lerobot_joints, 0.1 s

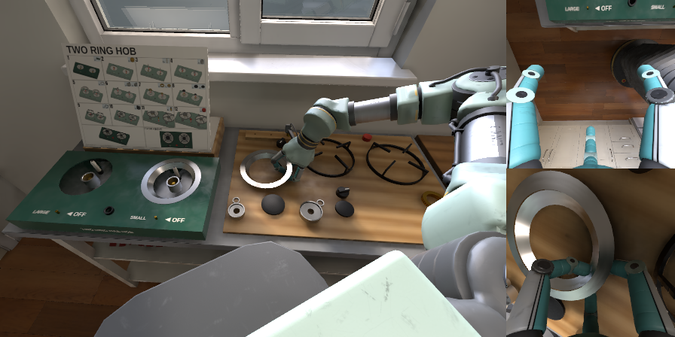R joints 97 65 -121 108 -106 56 -27, 467 -323 10, 17 25 -95, -55 -77 -30, 0, tips 0 -9 130, 6 4 129, -6 4 129. L joints 125 64 -104 106 -117 129 -93, 419 369 286, 0 0 -100, 0 -100 0, 142, tips 0 82 147, 71 -41 147, -71 -41 147. Torso joints 307. Base. Head -25 49. Camera 96 -33 559, 59 -28 -75, -43 -90 0
{"right_j1.pos": 96.6, "right_j2.pos": 64.5, "right_j3.pos": -121.1, "right_j4.pos": 108.3, "right_j5.pos": -106.0, "right_j6.pos": 55.7, "right_j7.pos": -27.5, "right_grip.pos": 0, "right_thumb_x.pos": 0.0, "right_thumb_y.pos": -8.7, "right_thumb_z.pos": 129.7, "right_index_x.pos": 5.5, "right_index_y.pos": 3.9, "right_index_z.pos": 129.2, "right_middle_x.pos": -6.1, "right_middle_y.pos": 3.8, "right_middle_z.pos": 129.5, "left_j1.pos": 124.9, "left_j2.pos": 63.7, "left_j3.pos": -103.7, "left_j4.pos": 106.2, "left_j5.pos": -116.7, "left_j6.pos": 128.8, "left_j7.pos": -93.4, "left_grip.pos": 100, "left_thumb_x.pos": 0.0, "left_thumb_y.pos": 82.0, "left_thumb_z.pos": 146.6, "left_index_x.pos": 71.1, "left_index_y.pos": -41.0, "left_index_z.pos": 146.5, "left_middle_x.pos": -71.1, "left_middle_y.pos": -41.0, "left_middle_z.pos": 146.5, "t1.pos": 306.7, "forward.pos": 0.0, "left.pos": 0.0, "turn_left.pos": 0.0, "pan.pos": -25.4, "tilt.pos": 48.6}

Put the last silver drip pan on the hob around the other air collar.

{"right_j1.pos": 94.3, "right_j2.pos": 68.5, "right_j3.pos": -118.8, "right_j4.pos": 108.8, "right_j5.pos": -101.7, "right_j6.pos": 49.6, "right_j7.pos": -31.0, "right_grip.pos": 7, "right_thumb_x.pos": 0.0, "right_thumb_y.pos": 4.5, "right_thumb_z.pos": 120.2, "right_index_x.pos": -15.5, "right_index_y.pos": -7.3, "right_index_z.pos": 107.2, "right_middle_x.pos": 15.8, "right_middle_y.pos": -6.3, "right_middle_z.pos": 106.4, "left_j1.pos": 124.9, "left_j2.pos": 63.7, "left_j3.pos": -103.7, "left_j4.pos": 106.2, "left_j5.pos": -116.7, "left_j6.pos": 128.9, "left_j7.pos": -93.4, "left_grip.pos": 100, "left_thumb_x.pos": 0.0, "left_thumb_y.pos": 82.0, "left_thumb_z.pos": 146.6, "left_index_x.pos": 71.1, "left_index_y.pos": -41.0, "left_index_z.pos": 146.5, "left_middle_x.pos": -71.1, "left_middle_y.pos": -41.0, "left_middle_z.pos": 146.5, "t1.pos": 306.7, "forward.pos": -0.1, "left.pos": -0.1, "turn_left.pos": 0.0, "pan.pos": -25.4, "tilt.pos": 48.6}
